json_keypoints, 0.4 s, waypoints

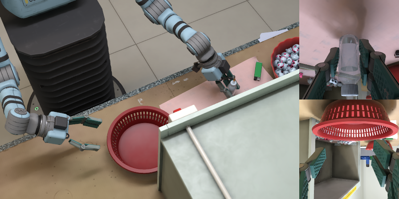R 509 -39 134, 36 81 -46, -91 41 0, 72. L 514 458 50, 45 38 -81, -64 77 0, 30. Camera 1103 -139 1304, -46 22 -86, 44 90 -1
{"right": {"points": [465.0, -136.2, 188.6, 550.5, -57.5, 134.0, 466.9, -20.0, 133.9]}, "left": {"points": [460.0, 412.2, 146.6, 498.1, 476.6, 49.6, 529.9, 438.4, 49.4]}}

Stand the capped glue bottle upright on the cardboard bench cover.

{"right": {"points": [465.0, -136.3, 188.6, 550.4, -57.3, 134.0, 466.9, -20.0, 133.9]}, "left": {"points": [460.3, 412.0, 137.0, 507.8, 464.9, 39.8, 520.6, 449.5, 39.8]}}
